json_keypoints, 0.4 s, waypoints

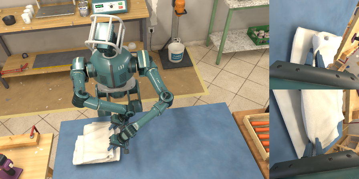R 377 -47 58, 0 -64 -77, 1 -77 64, 10. L 526 -58 58, 1 -63 -77, 1 -77 63, 8. Base. Camera 1245 94 1289, -70 3 -72, 10 99 -6
{"right": {"points": [376.8, 29.1, 150.5, 377.2, -35.9, 48.5, 377.5, -59.0, 67.7]}, "left": {"points": [525.2, 17.7, 150.9, 526.2, -69.4, 67.1, 525.9, -47.5, 49.2]}, "base": [0.0, 0.0, 0.000]}

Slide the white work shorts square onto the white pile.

{"right": {"points": [373.9, 49.8, 145.5, 374.0, -24.3, 50.2, 374.2, -42.9, 68.2]}, "left": {"points": [522.3, 38.8, 144.3, 523.5, -53.8, 67.0, 523.2, -36.3, 50.0]}, "base": [0.3, 0.3, 0.000]}
